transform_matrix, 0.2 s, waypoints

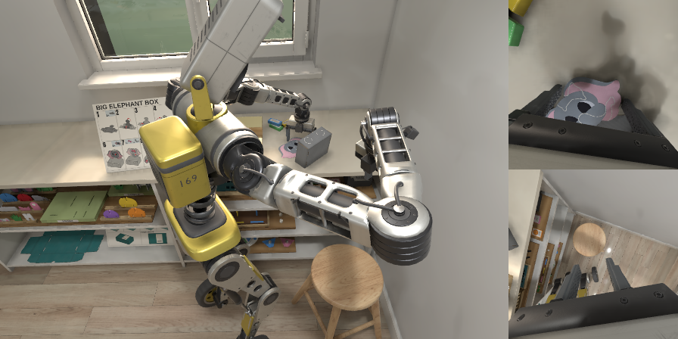R 373 -289 318, 21 0 -98, 0 -100 0, 46. L 577 281 12, 0 0 -100, 59 -81 0, 110. Base. Camera -195 -650 923, 36 65 -67, 85 -52 -5
right matrix: 0.978 0.003 0.208 0.373 0.003 -1.000 0.001 -0.289 0.208 0.000 -0.978 0.318; gripper: 0.046
left matrix: 0.808 0.590 0.004 0.577 0.590 -0.808 0.002 0.281 0.005 0.001 -1.000 0.012; gripper: 0.110
base: 0.000 0.000 0.000

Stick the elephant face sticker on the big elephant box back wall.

left matrix: 0.807 0.590 0.005 0.577 0.590 -0.807 0.001 0.281 0.005 0.002 -1.000 0.018
